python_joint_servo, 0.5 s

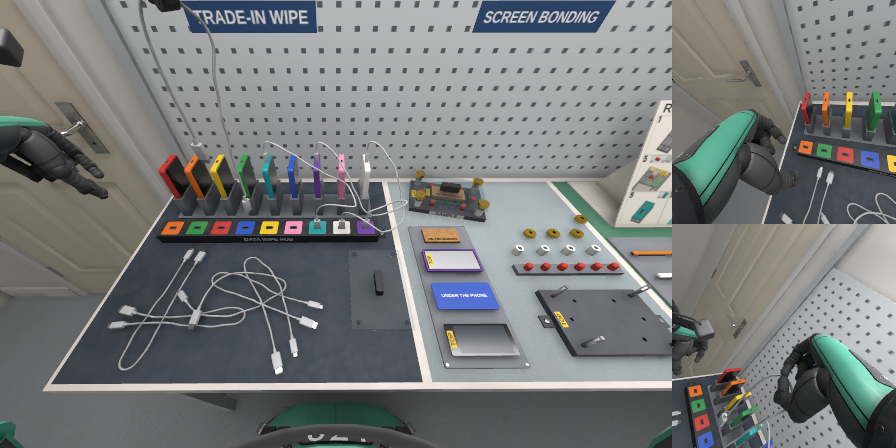R joints 127 16 -85 96 77 -52 51, 451 183 455, 32 32 -89, 63 64 45, 0, tips 18 38 106, 19 52 108, 6 45 64, -10 42 58, -22 41 52. L joints 113 100 -91 132 68 -77 75, 423 373 250, 17 -22 -96, -80 -60 -1, 26, tips 15 -18 124, 15 -75 125, 6 -43 74, -10 -40 66, -21 -39 59. Torso joints 285. Base. Head 0 43. Camera 118 0 488, 67 0 -74, 0 -100 0
right.servo_j([2.210, 0.278, -1.476, 1.673, 1.346, -0.913, 0.897])
right.gripper.move(0.000)
right.move_thumb(0.018, 0.038, 0.106)
right.move_index(0.019, 0.052, 0.108)
right.move_middle(0.006, 0.045, 0.064)
right.move_ring(-0.010, 0.042, 0.058)
right.move_little(-0.022, 0.041, 0.052)
left.servo_j([1.966, 1.741, -1.597, 2.300, 1.191, -1.347, 1.313])
left.gripper.move(0.026)
left.move_thumb(0.015, -0.018, 0.124)
left.move_index(0.015, -0.075, 0.125)
left.move_middle(0.006, -0.043, 0.074)
left.move_ring(-0.010, -0.040, 0.066)
left.move_little(-0.021, -0.039, 0.059)
torso.move(0.285)
base.move(0.000, 0.000, 0.000)
head.move(-0.001, 0.756)

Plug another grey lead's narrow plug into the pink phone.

right.servo_j([2.182, 0.334, -1.466, 1.559, 1.304, -0.838, 0.808])
right.move_thumb(0.018, 0.043, 0.104)
right.move_index(0.019, 0.048, 0.105)
right.move_middle(0.006, 0.045, 0.065)
right.move_ring(-0.011, 0.042, 0.058)
right.move_little(-0.021, 0.040, 0.053)
left.servo_j([1.934, 1.403, -1.590, 2.385, 1.119, -1.520, 1.737])
left.move_thumb(0.015, -0.019, 0.124)
left.move_middle(0.006, -0.044, 0.074)
